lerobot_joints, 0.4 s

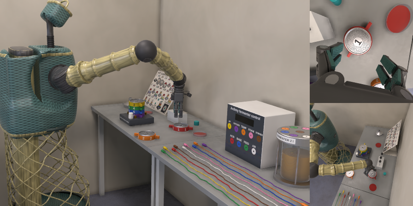R joints 125 47 37 100 -69 -62 67, 754 -348 106, 0 1 -100, -50 -87 0, 99. Torso joints 570. Base. Camera -618 -2487 780, 48 85 -23, 87 -49 2
{"j1.pos": 125.0, "j2.pos": 46.8, "j3.pos": 37.4, "j4.pos": 100.4, "j5.pos": -68.7, "j6.pos": -62.5, "j7.pos": 67.2, "grip.pos": 88, "t1.pos": 570.3, "forward.pos": 0.0, "left.pos": 0.0, "turn_left.pos": 0.0}

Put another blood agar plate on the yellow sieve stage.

{"j1.pos": 120.7, "j2.pos": 48.9, "j3.pos": 37.5, "j4.pos": 90.4, "j5.pos": -68.1, "j6.pos": -62.9, "j7.pos": 51.5, "grip.pos": 88, "t1.pos": 569.7, "forward.pos": 0.2, "left.pos": 0.0, "turn_left.pos": 0.0}
